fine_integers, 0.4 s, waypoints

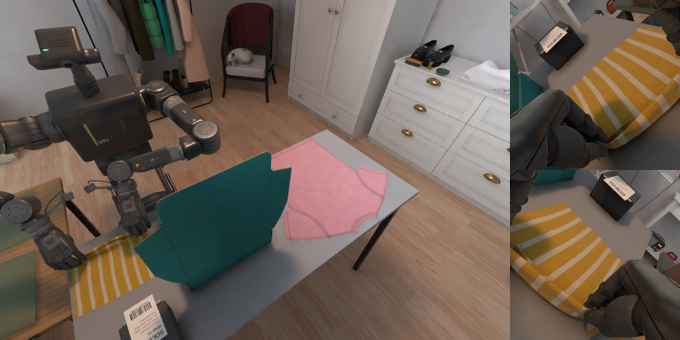R 451 -244 33, -1 5 -100, 98 21 0, 0, tips 15 42 125, 22 52 126, 4 50 125, -12 47 122, -27 49 109. L 454 -71 31, 2 -6 -100, -98 21 -3, 0, tips 15 -38 126, 22 -49 125, 4 -49 125, -12 -47 122, -28 -49 109. Base. Camera 1066 26 782, -59 39 -71, 57 82 -1
45135,-24437,3299,-19541,-24081,-493,0,1466,4238,12458,2178,5229,12626,386,4964,12508,-1246,4743,12202,-2720,4867,10941,45380,-7074,3086,19577,-24312,926,0,1475,-3784,12601,2246,-4875,12506,433,-4912,12470,-1217,-4670,12198,-2761,-4885,10905,0,0,0

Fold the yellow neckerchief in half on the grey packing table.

46949,-24660,5309,-19542,-24073,-487,0,2299,9133,9021,1782,2089,10903,527,3569,11691,-1245,4825,12200,-2754,4950,10938,47549,-7174,5263,19589,-24316,924,0,1779,-6519,11515,1977,-3698,11978,434,-4470,12231,-1216,-4740,12196,-2748,-4959,10904,-1,-5,-2
